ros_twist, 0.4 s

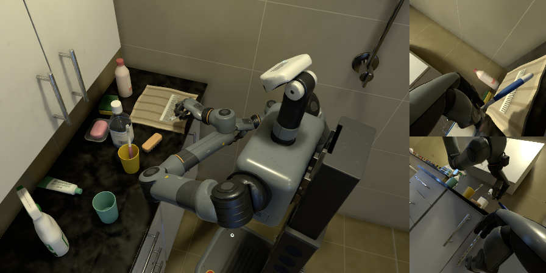R 322 -285 761, 47 48 -74, 52 53 67, 49, tips 17 14 123, 27 79 125, 6 80 125, -16 80 121. L 480 -147 947, 63 16 -76, -77 26 -58, 1, tips 17 -36 123, 24 -54 125, 6 -53 124, -13 -42 56. Base. Camera -31 628 1893, 30 -58 -76, -86 -50 5

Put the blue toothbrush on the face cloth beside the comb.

right_twist: {linear: {x: 0.000, y: 0.000, z: 0.000}, angular: {x: 0.00, y: 0.00, z: 0.00}}
right_gripper: {position: 0.050}
right_thumb: {thumb_x: 0.000, thumb_y: 0.000, thumb_z: 0.000}
right_index: {index_x: 0.000, index_y: 0.000, index_z: 0.000}
right_middle: {middle_x: 0.000, middle_y: 0.000, middle_z: 0.000}
right_ring: {ring_x: 0.000, ring_y: 0.000, ring_z: 0.000}
left_twist: {linear: {x: 0.048, y: -0.092, z: -0.022}, angular: {x: -0.31, y: 0.52, z: 0.41}}
left_gripper: {position: 0.000}
left_thumb: {thumb_x: 0.000, thumb_y: 0.000, thumb_z: 0.000}
left_index: {index_x: 0.000, index_y: 0.000, index_z: 0.000}
left_middle: {middle_x: 0.000, middle_y: 0.000, middle_z: 0.000}
left_ring: {ring_x: 0.000, ring_y: 0.000, ring_z: 0.000}
cmd_vel: {linear: {x: 0.000, y: 0.000}, angular: {z: 0.000}}
